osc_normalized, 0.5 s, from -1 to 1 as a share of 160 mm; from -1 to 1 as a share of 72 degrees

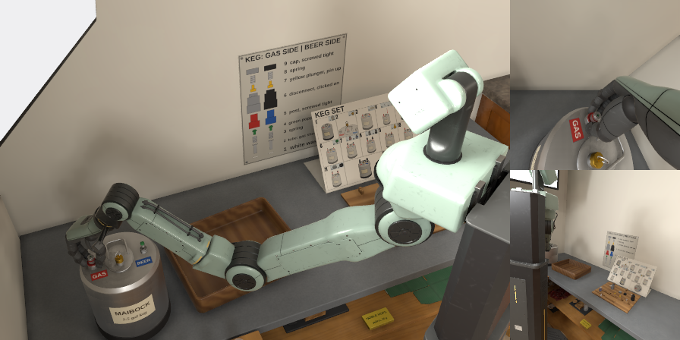R 733 382 1024, 0 1 -100, 95 32 0, 19, tips 19 36 149, 31 74 150, 8 74 149, -13 51 68. Base. Camera -234 819 2115, 51 -58 -64, -76 -64 -3

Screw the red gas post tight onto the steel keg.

[-0.001, -0.004, 0.000, -0.001, 0.000, -0.605, 0.94, 0.000, 0.000, 0.000, 0.000, 0.000, 0.000, 0.000, 0.000, 0.000, 0.000, 0.003, -0.008, 0.000, 0.000, 0.000]
